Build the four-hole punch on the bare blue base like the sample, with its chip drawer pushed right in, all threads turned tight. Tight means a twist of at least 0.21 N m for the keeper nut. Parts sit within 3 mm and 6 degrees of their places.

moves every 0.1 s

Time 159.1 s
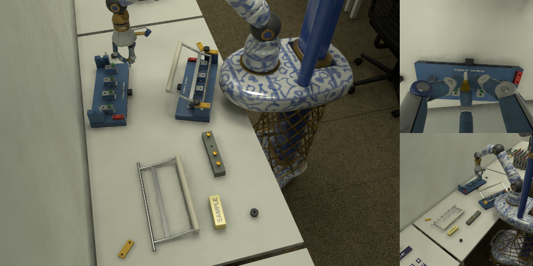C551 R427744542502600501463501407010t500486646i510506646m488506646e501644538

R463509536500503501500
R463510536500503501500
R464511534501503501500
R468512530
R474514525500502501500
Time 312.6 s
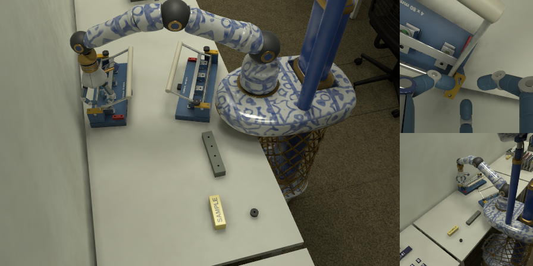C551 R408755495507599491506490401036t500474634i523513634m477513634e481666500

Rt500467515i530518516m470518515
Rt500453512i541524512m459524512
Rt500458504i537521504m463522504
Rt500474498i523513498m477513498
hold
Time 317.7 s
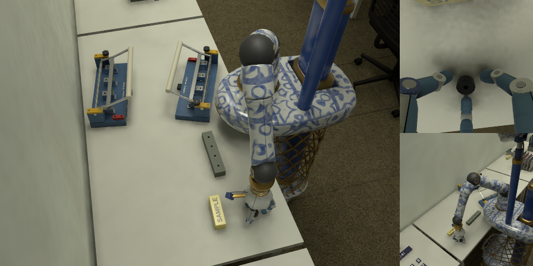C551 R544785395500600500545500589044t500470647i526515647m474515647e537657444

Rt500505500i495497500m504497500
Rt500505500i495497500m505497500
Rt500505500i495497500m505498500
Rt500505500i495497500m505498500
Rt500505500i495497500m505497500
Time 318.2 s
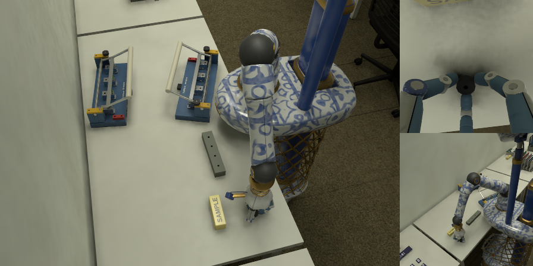C551 R544785395500600500545500589027t500478647i518511647m481511647e537657444

Rt500505500i495497500m505497500
Rt500501499i498499499m502499499
Rt500505497i493496496m507496496
Rt500509495i488493493m512493493
Rt500511495i485491492m514492493
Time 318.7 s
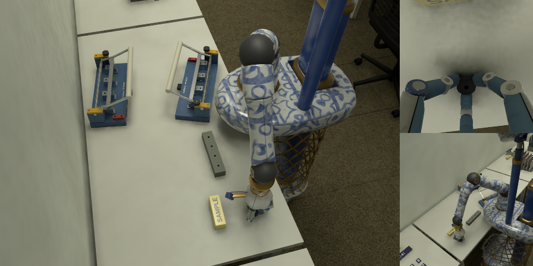C551 R544785395500600500545500589022t500481646i516509647m483510646e537657444

R500497500
R500491500
R500487500
R500486500
R500488500
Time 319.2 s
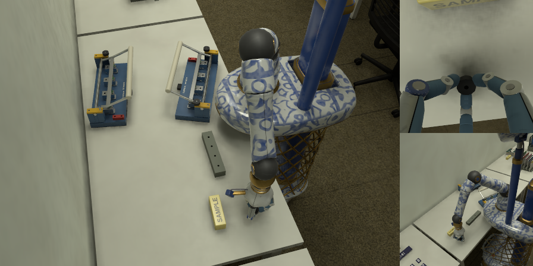C551 R544780395500600500545500589022t500481646i516509647m484509646e536654447

hold
hold
hold
hold
R483493512501505500500
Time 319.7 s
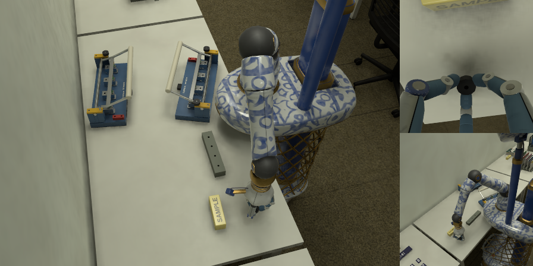C551 R543778396500600500546500589022t500481646i516509647m483509646e536653447

R465487525501510500500e488482520
R459484530500511500500
R460484528500510500500
R459486528500510500500
R458487529501511500500
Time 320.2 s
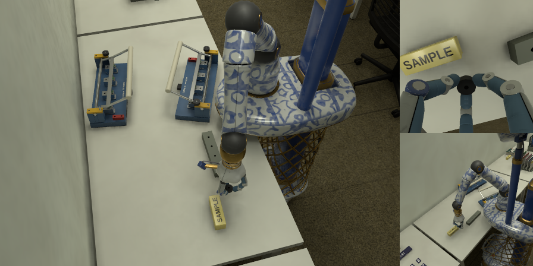C551 R521770412500600500563500578022t500481646i516509647m484509646e528643460

R459488529501511500500
R459489529501511500500
R458491529501511501500
R459493529500511501500
R459493529500511500500
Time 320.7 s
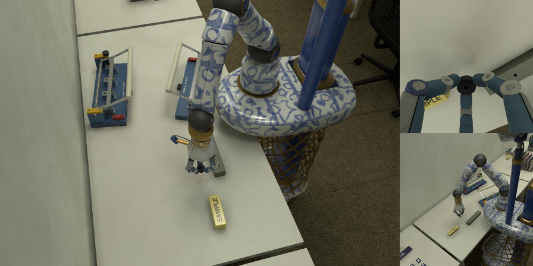C551 R498765428500600500578500562022t500481646i516509647m484509646e520638473

R458492529501511500500m513494494e490497517
R458492529501511500500e491498515
R459493529500511501500
R458493530500512501500
R458493529501512500500
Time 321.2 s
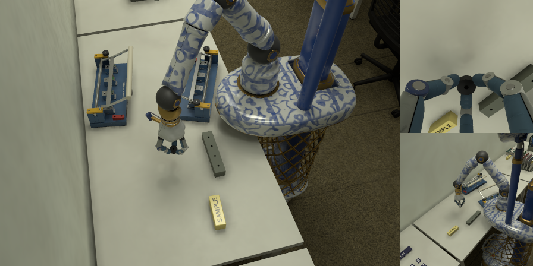C551 R474760445500600500590500543022t500481646i516509647m484510646e513637483

R458493528501511500500
R457493529500511501500
R458493530500511501500
R459493530500511500500e483507517
R458493529500511500500
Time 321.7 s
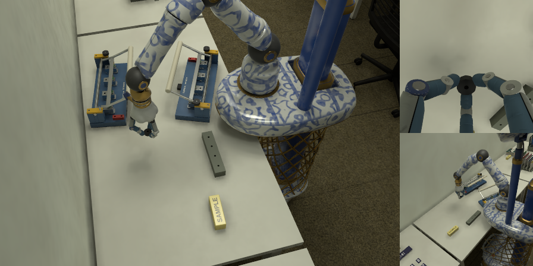C551 R451757461501600500597499523022t500481646i516509647m484510646e505640492

R458493529500511501500
R458493529500511501500
R458493529500511501500
R458493529501511501500
R458493530501512501500
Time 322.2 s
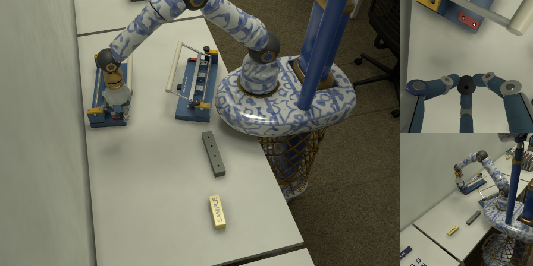C551 R427753478500600501600500501022t500481646i516509647m484510646e495647499

R459493529500511500500
R459494529500511500500
R462499526500510501500
R468504522500508501500
R476510517500506501500
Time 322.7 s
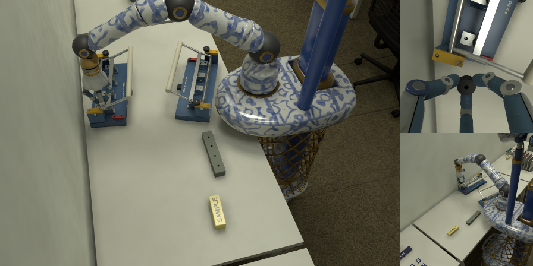C551 R409752491501600501599499484022t500481646i516509647m484510646e483661504

R483515511500505501500
R492510506
R498503502
hold
hold
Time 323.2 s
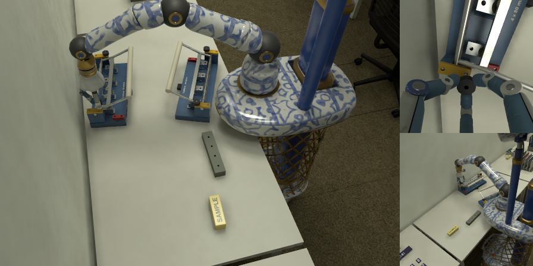C551 R404756495500600501598500480022t500481646i516509647m484510646e480666505

R500502500501500501500
R500505500
R500505500
R500505500500500501500
R500505500
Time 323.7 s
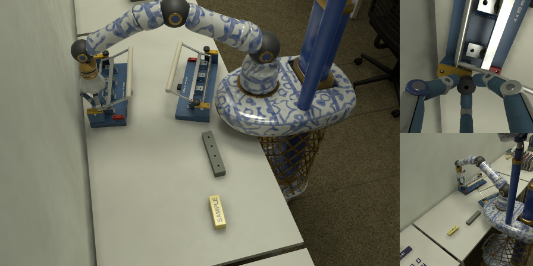C551 R404758495499600501598502480022t500481646i516509647m484510646e480666504

R500505500
hold
hold
hold
R501502500
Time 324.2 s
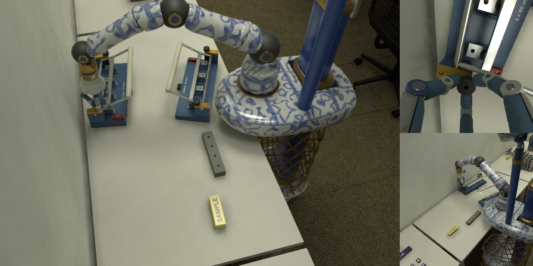C551 R404760495498600501598502480022t500481646i516509647m484510646e480667504

R501505500
R500505500
R500504500500504500500
R499502500500522500500
R498501500500541500500
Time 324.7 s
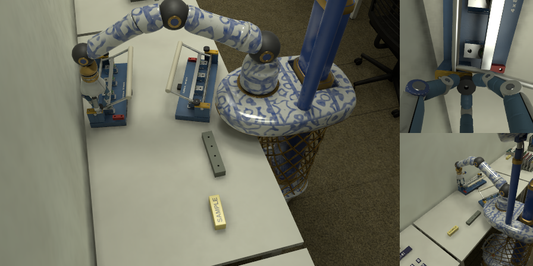C551 R404762494499600502594502466022t500481646i516509647m484510646e479668503

R498501500499549501500e501501487
R499501500499551501500
R499501500499551501500
R499501500499552500500
R499501500499551500500
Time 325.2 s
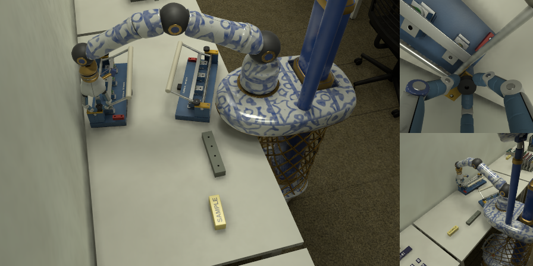C551 R404762494499600501524502403021t500481646i517509647m485510646e480668497

R499501500500551501500
R499501500500551501500i484493491m511493494
R499501500499548500500
R499501500499530500500
R499501500500510501500
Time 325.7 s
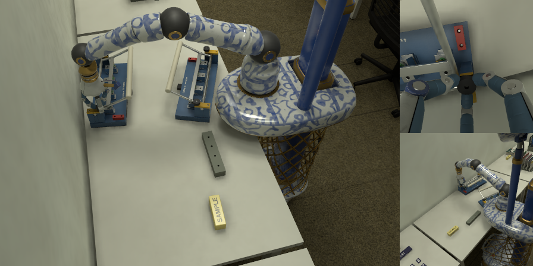C551 R404762495499600501443501418021t500481646i517508646m485510646e480669493

hold
R499500500500500500500
hold
hold
R500501500500521501500t501509496i483494492m510493494e501502492
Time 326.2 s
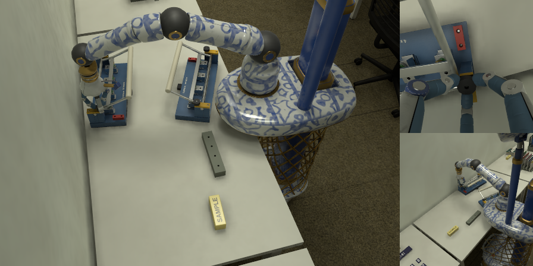C551 R404762495499600502439500421021t500481646i517508646m485510646e480669493

R500501500499543501500
R499501500499551501500
R499501500499551500500
R499500500499551500500
R499501500499551501500
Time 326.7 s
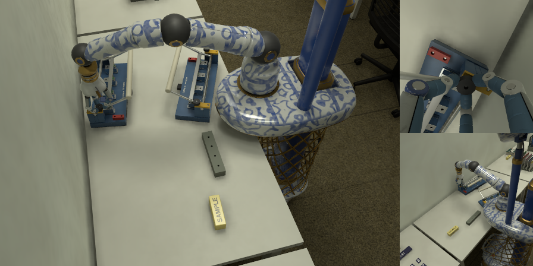C551 R404762495499600501400499505021t500480646i516509646m484509646e481671488

R500501500499552501500
R500501500499552501500e501505488
R499501500500551501500
R499501500500547500500
R499501500499529500500
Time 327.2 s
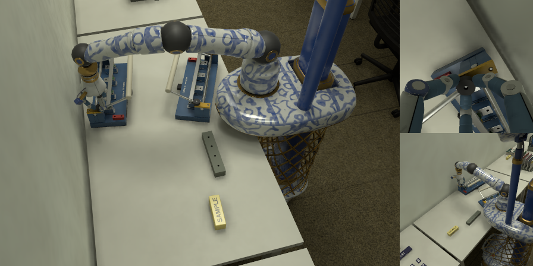C551 R404762495499600502443498582022t500481646i515509646m483509646e481674483

R499500500500510501500
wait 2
Rt501507497i489494495m510496496
Rt500503499i496498498m504499499
Rt500499500i501500500m499500500
Rt500499500i501501500m499501500
Rt500498500i501501500m499501500
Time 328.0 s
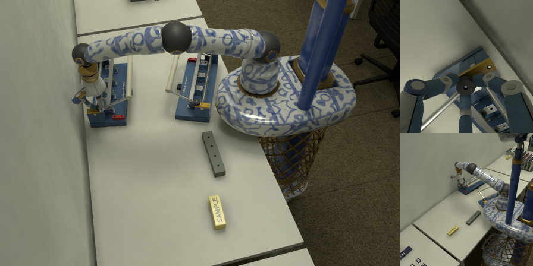C551 R404762494498600502447497585025t500479646i516510646m481509646e482674482

R500501500t500498500i502501500m498501500
Rt500498500i502501500m498501500
hold
Rt500499500i503501500m499501500
Rt500499500i503501500m500501500
R500499500500496500500t500499500m500501500
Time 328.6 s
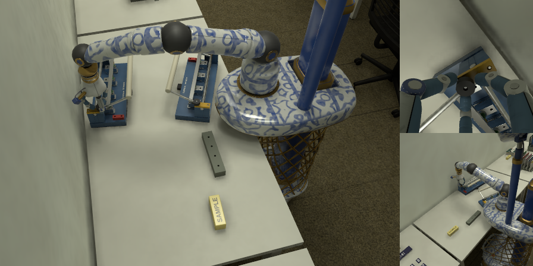C551 R404762494498600502446497584031t500476646i519511646m479511646e482674482

R500498500500476499500m500501500
R500497500500454499500t500499500i501501500
R500498500501445499500
R500499501501444500500e500495507
R500499500501443500500
